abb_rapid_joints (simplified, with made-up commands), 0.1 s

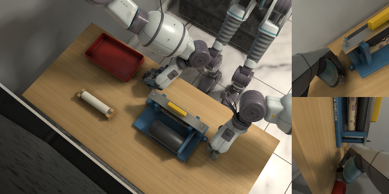R joints 123 26 -135 133 -146 115 -91, 540 -208 26, 13 -81 -57, 99 14 2, 11, tips 22 37 153, 23 80 155, 9 55 79. L joints 88 60 -80 128 33 -74 74, 623 187 21, 0 0 -100, -100 1 0, 21, tips 21 -36 153, 30 -79 155, 6 -77 154. Torso joints 432. Base. Camera 948 181 1142, -27 -28 -92, -60 80 -7
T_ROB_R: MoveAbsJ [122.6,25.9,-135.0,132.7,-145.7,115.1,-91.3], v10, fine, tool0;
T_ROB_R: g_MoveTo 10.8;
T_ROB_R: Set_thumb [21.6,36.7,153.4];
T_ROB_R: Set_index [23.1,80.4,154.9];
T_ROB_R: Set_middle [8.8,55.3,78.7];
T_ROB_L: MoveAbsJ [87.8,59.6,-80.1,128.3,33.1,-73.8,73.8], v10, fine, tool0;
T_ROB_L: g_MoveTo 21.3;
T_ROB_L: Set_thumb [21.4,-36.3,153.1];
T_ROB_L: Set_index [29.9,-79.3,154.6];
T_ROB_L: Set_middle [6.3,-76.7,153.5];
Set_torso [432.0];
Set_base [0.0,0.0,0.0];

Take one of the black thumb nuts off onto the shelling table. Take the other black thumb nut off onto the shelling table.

T_ROB_R: MoveAbsJ [125.8,15.2,-142.3,129.3,-136.7,115.5,-85.5], v500, fine, tool0;
T_ROB_R: g_MoveTo 0.0;
T_ROB_R: Set_thumb [22.5,45.6,151.5];
T_ROB_R: Set_index [24.2,72.0,153.0];
T_ROB_R: Set_middle [8.7,55.3,78.6];
T_ROB_L: MoveAbsJ [87.7,59.6,-80.2,128.3,33.0,-73.7,73.8], v10, fine, tool0;
T_ROB_L: g_MoveTo 6.1;
T_ROB_L: Set_thumb [24.2,-48.4,150.0];
T_ROB_L: Set_index [29.3,-68.0,151.4];
T_ROB_L: Set_middle [5.6,-75.2,152.6];
